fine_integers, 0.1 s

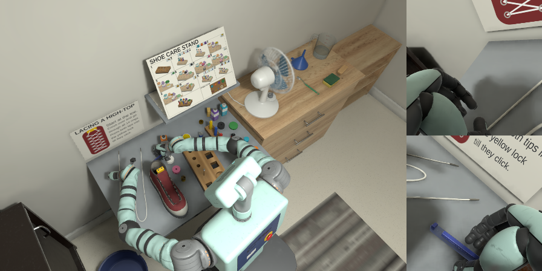R 658 -44 14, 0 26 -97, 99 12 3, 26, tips 13 21 105, 18 57 105, 4 62 105. L 696 194 30, 24 -20 -95, -65 -76 0, 6, tips 14 -26 90, 15 -53 91, 5 -37 62. Base. Camera -96 376 1505, 39 -39 -83, -68 -74 3
65794,-4425,1431,-19499,-22189,-2909,2587,1281,2104,10475,1760,5714,10515,356,6188,10514,69590,19365,3001,28196,-10348,4474,604,1447,-2610,9034,1493,-5286,9143,529,-3661,6241,0,0,0

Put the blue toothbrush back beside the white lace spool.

65868,-4535,2434,-19489,-22186,-2891,2581,1298,2113,10477,1756,5707,10517,355,6099,10567,69640,19239,2245,28469,-9783,4330,601,1443,-2618,9037,1416,-5240,9165,528,-3662,6253,12,6,2
